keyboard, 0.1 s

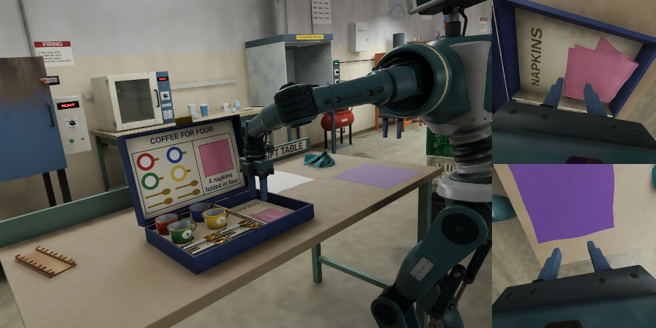R 591 305 1497, -8 100 -6, -63 -1 78, 50. L 4 371 1074, -1 100 1, 64 2 -77, 40. Base. Camera 449, -2 24 97, 100 10 0

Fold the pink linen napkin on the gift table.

L> a1
